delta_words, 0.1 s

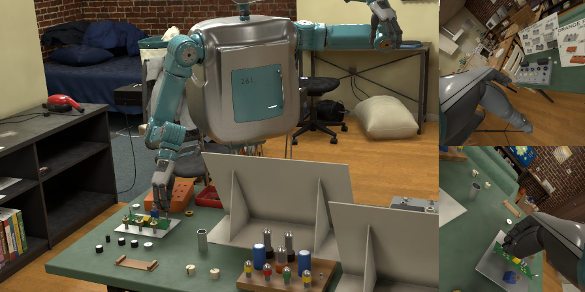R -208 727 1685, -1 100 0, -41 0 -91, 4, tips 15 36 125, 24 56 126, 7 54 126. L 516 315 1960, 0 100 0, -41 0 91, 96, tips 15 12 123, 21 -106 124, 4 -106 125. Base. Camera 807, -2 31 95, 100 6 0

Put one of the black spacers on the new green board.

R down 5 tipaway 0 close 4t499507498i499496499m499495498 L right 0 B500500500
